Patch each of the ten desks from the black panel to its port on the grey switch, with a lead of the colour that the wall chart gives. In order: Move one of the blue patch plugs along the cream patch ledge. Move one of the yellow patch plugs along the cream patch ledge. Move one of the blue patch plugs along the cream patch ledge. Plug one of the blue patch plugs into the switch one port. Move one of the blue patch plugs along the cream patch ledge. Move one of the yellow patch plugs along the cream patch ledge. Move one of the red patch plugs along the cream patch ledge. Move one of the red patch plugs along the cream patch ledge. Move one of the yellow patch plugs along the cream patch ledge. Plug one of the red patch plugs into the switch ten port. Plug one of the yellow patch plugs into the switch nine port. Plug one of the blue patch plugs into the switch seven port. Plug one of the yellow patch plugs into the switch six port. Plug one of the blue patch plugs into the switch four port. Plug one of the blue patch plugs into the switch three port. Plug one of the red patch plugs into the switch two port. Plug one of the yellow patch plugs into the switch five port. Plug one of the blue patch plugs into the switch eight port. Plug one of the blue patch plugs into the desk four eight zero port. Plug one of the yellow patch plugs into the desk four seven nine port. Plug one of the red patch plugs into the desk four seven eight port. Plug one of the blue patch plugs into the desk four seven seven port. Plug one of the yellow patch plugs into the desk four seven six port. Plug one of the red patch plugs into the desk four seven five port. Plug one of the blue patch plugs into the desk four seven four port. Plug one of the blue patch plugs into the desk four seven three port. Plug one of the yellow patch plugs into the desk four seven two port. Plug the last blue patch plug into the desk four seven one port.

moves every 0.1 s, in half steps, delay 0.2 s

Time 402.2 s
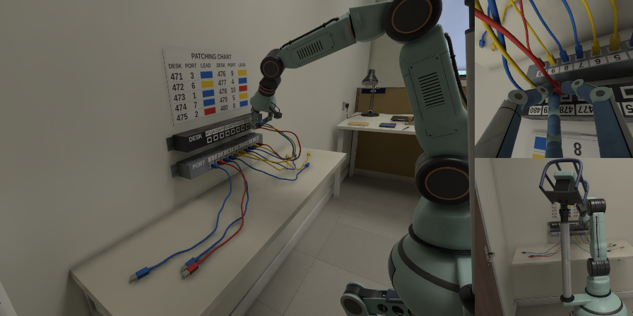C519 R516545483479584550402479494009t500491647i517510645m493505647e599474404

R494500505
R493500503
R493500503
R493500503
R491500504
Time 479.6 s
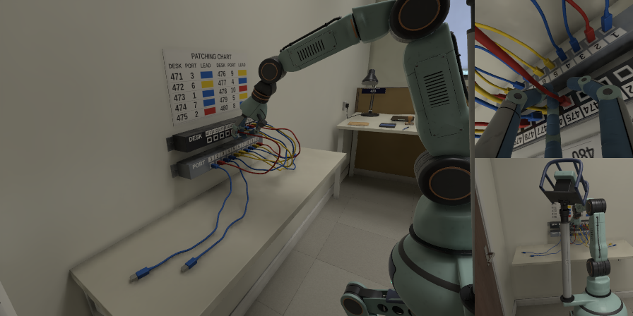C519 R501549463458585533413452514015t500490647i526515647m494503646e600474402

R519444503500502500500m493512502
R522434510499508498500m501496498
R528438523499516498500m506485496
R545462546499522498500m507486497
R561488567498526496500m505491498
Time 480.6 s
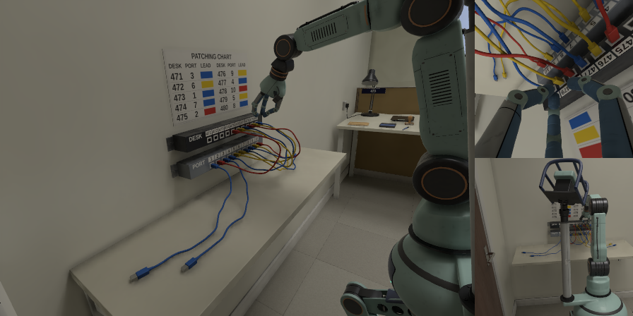C519 R526534486472587541420455540015t500492647i526515647m493505647e606472400

R566506578501526497500
R565520576499526498500
R562530573498526496500
R557548567498526496500
R552562562499528498500
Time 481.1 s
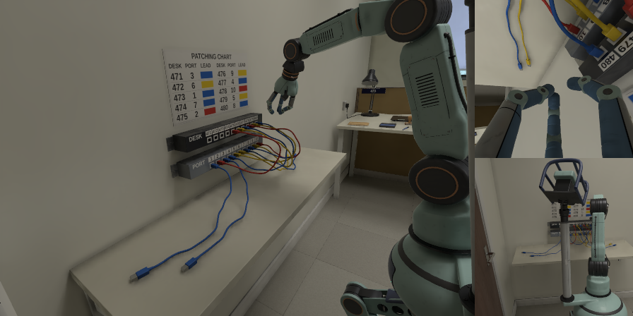C519 R543537505483588545430457557015t500492647i526515647m492505647e603473405

R550570556499526498500
R549574555497526499500
R548574557497526499500
R548574557498526496500
R548574557499526498500
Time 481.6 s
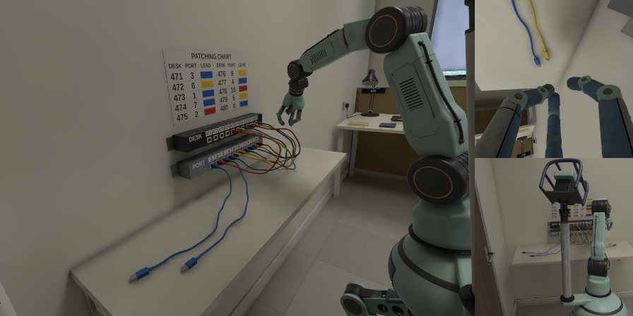C519 R557555521495589545445460574015t500492647i526515647m492505647e599478416

R546572554497526499500
R533578540497524499500
R519580522499518498500
R506562508500510500500
R501542502
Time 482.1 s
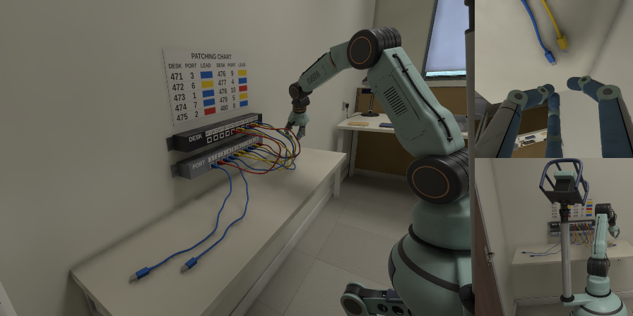C519 R568576534507591542464463586015t500492647i526515647m492505647e595486432

R499524498
hold
hold
hold
R501510502
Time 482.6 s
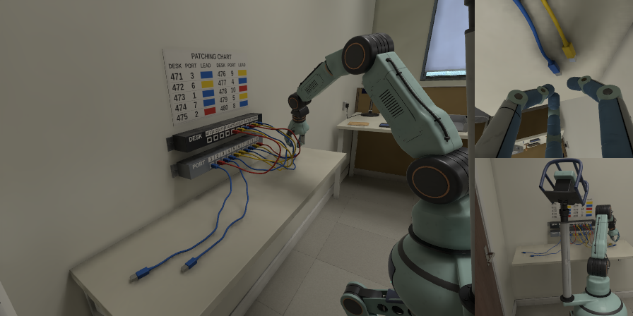C519 R569584535508591542466463587015t500492647i526515647m492505647e593490436

R503522501
R502536499
R502544499
R502542499502500499500
R502532499
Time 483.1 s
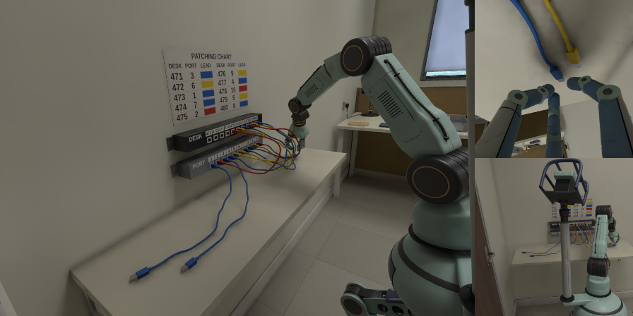C519 R569590535508591542466463587015t500492647i526515647m492505647e593491437

R499522498
R500514500
hold
hold
hold
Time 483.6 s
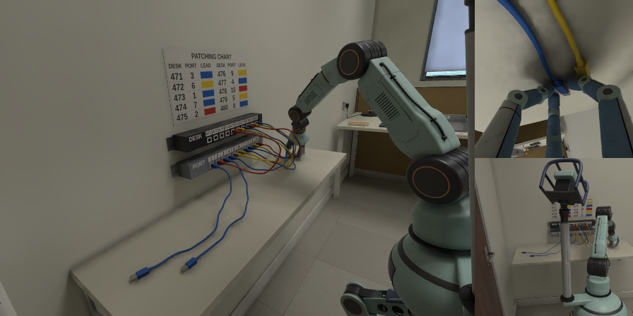C519 R569597535508590542466463586015t500492647i526515647m492505647e591493440

Ri492496502
Ri484491494
Ri483490493
Ri483490491
Ri484490491m502500500
R500502500t500502499i485489491m503501499
Rt500503499m505501499
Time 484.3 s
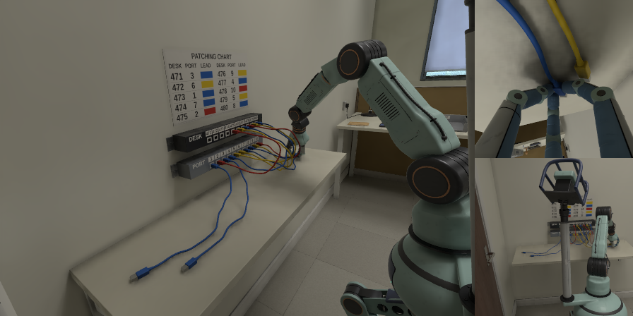C519 R569596535508590542466463586010t500491647i517511645m492504647e591493440

Rt500505498m506502498
Rt500506497m507503497
hold
hold
hold
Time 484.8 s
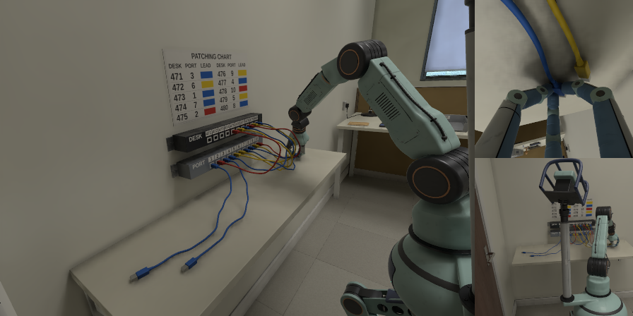C519 R569596535508590542466463586009t500491647i516511645m492503647e591493440

R500496500
R501490502
R501476502
R500460500
R500438500501496497500
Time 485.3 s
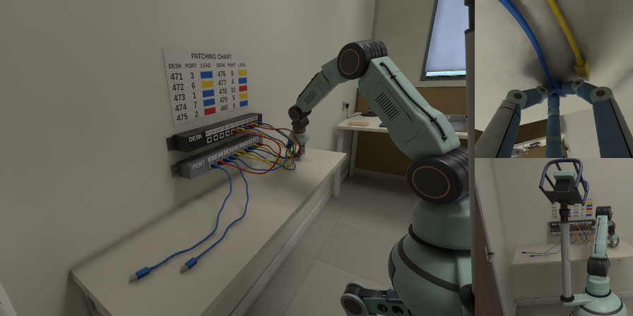C519 R569596535508590542466463586009t500491647i517511645m492504647e592493440

R501424497500492496500
R502414490500486496500
R504418474499480494500
R507436442499478492500
R511458412498478490500
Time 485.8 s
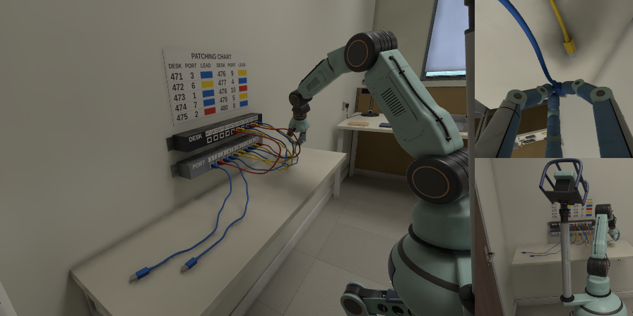C519 R570578534508590543460463584009t500491647i517510645m492504646e595487433

R512474400500478489500
R513484398500478491500
R511492394500480491500
R512498391500478491500
R513502393500478491500
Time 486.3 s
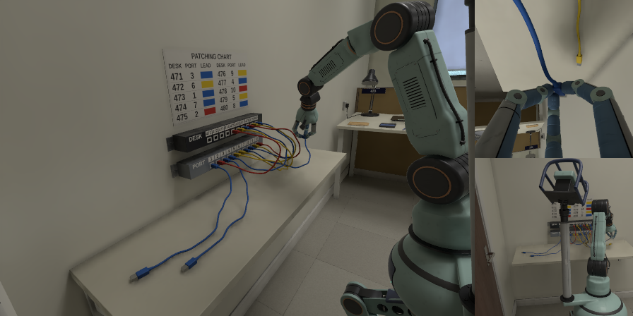C519 R572567512506589545440467573009t500491647i517510645m492504646e602475411

R511500394500478491500
R498492398500478491500
R484482406500478491500
R465476413500478491500
R449470416501478493500
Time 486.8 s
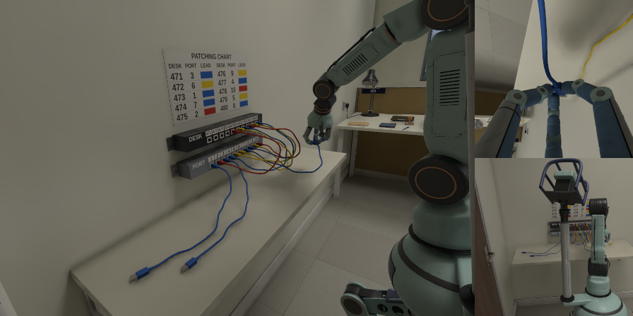C519 R575565483503587548424471558009t500491647i517510645m492504646e615470388

R440470417501478493500
R439472418501478493500
R433470420504478494500
R430468428504480494500
R427464436502478495500
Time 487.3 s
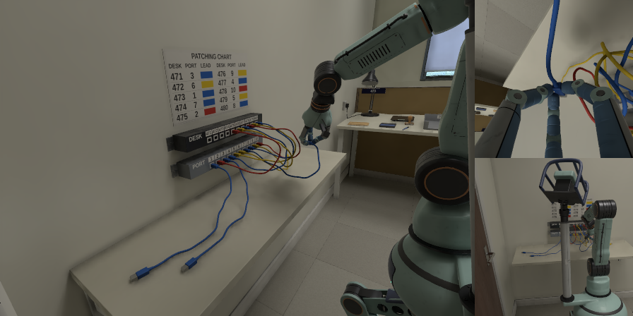C519 R562558459499586551411476539009t500491647i517510645m492504646e629469383

R422460445502478495500
R417458457504478494500
R413458469506478493500
R413462487506478495500
R411464503505478496500
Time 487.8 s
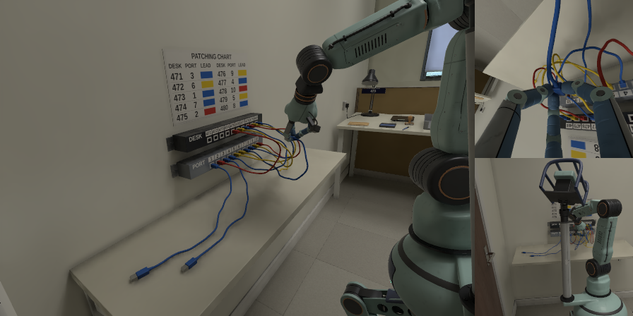C519 R540546442493583555403481517009t500491647i517510645m492504646e625469395

R411470523505478496500
R409474537507478497500
R411478545507478497500
R419484543507480497500
R431496538506484499500
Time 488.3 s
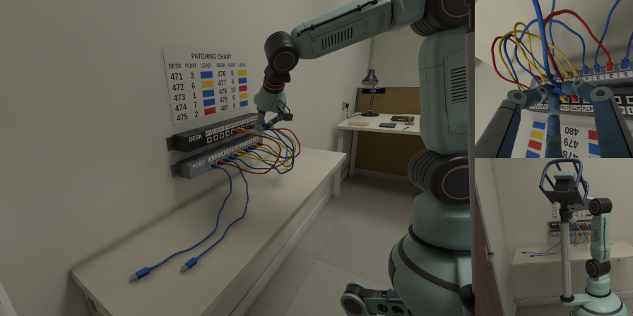C519 R517538445487581557401486498009t500491647i517510645m492504646e610471397

R445512529504488500500
R464530523
R477542517503498501500
R486540508
R492530506
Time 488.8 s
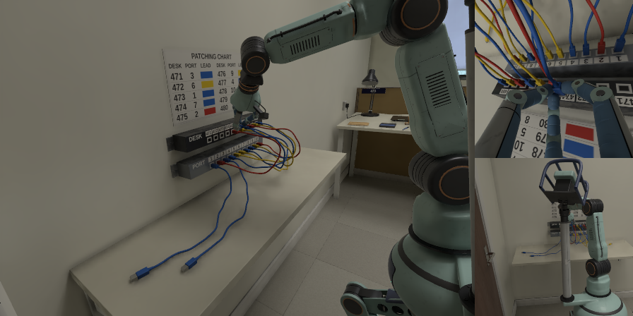C519 R500540455482579558402488485009t500491647i517510645m492504646e594475401

R497516503
hold
hold
hold
R493500503497502503500
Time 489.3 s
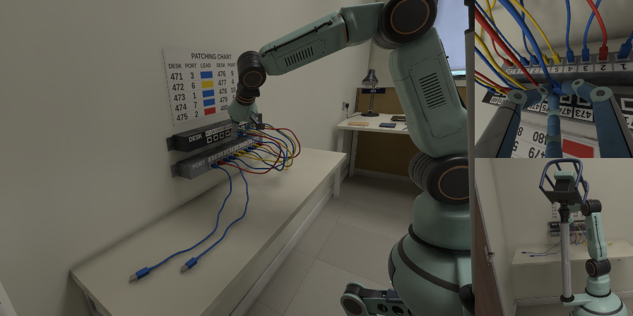C519 R498545456482579559402488485009t500491647i517510645m492504646e592476401

R488500508495504504500
R487500510495504504500
R489498509497504503500
R491498509
R492500506498500501500
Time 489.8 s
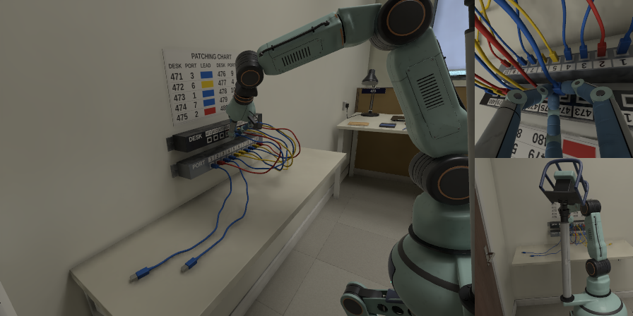C519 R496545458481580557402485488009t500491647i517510645m492504646e590477402

R493500503
R493500503
R491500504
R491500504t500503499m501501501
R491502504t500505499m501502502
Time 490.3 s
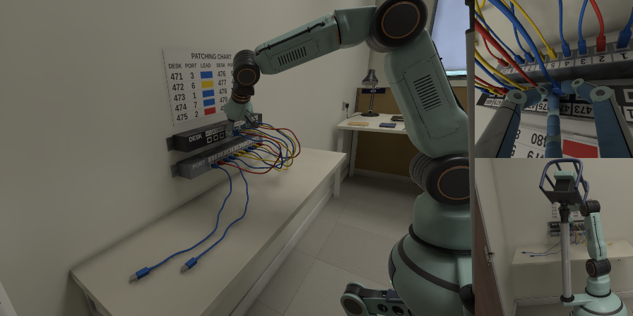C519 R494545459481581556402484489009t500490647i517509645m493503646e588478403

R491502504t500507498m501504502
R492502506t500511496m503506501
Rt500513494m503509501
R498502501t500515491m503510500
R502502499
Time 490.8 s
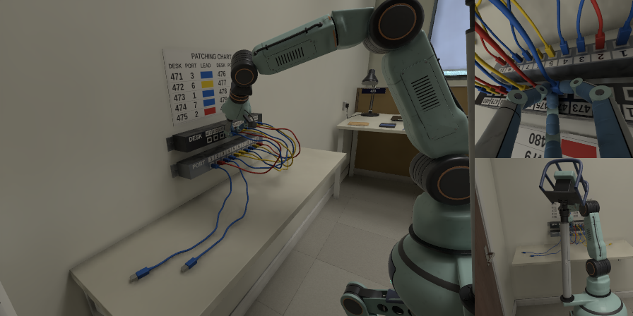C519 R493545459481581556402484489009t500489649i517507644m493502647e587478403

hold
R499502498
hold
hold
Rt500499500i503501499m502499499
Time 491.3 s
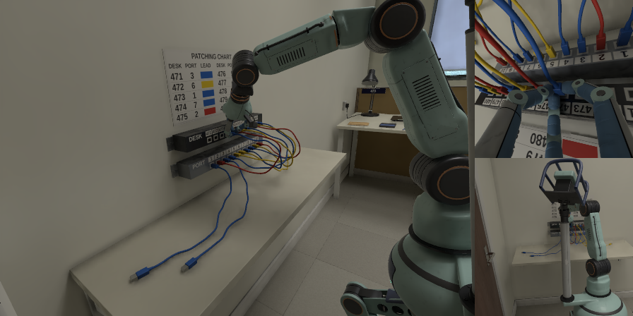C519 R494545459481580556402484489009t500492646i517511645m492505647e588478403

Ri507504500m503498499
Ri509505499m503498498
Rt500501500i506504500m504498498
Rt500503499i499500500m504499498
Rt500504499i496498501m504500499
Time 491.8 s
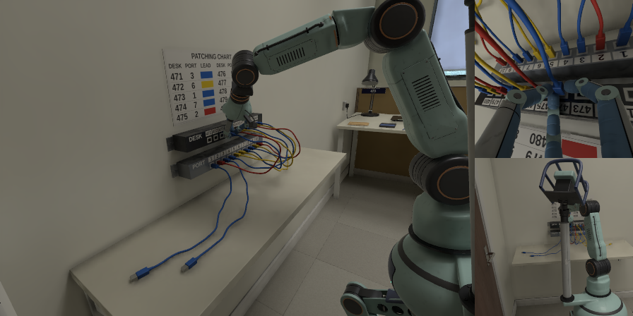C519 R493545459481580556402484489013t500490647i523514644m493503647e588478403

Rm504501499
Rt500504498i497498500m504502499
Rt500502499m504502499
Rt500501500
Rt500500499m503502499
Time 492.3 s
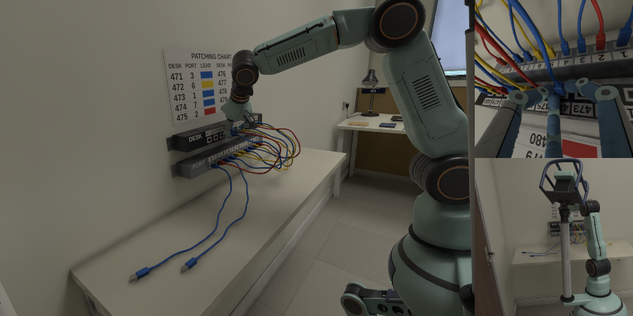C519 R494545459481580556402484489011t500492647i521513645m493504647e588478403

Rt500500499
hold
R505498496498500501500t500501500
R510496493494502505500m502502500
R517496490488506512500
R521502488481508517500i499499500m503500499
R521506488479508521500i498499500m503499499
R516508493476506520500i499499500m502498499
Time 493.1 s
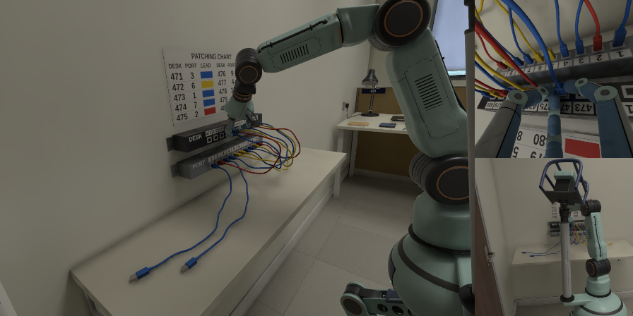C519 R496545458478582553402479492011t500492647i521513645m493505647e591476402

R513510499475504518500m501497499
R506512504475504518500i501500501m500498499
R503514503478504519500m499499500
R500512500481504517500
R498514496492506512500i500499501
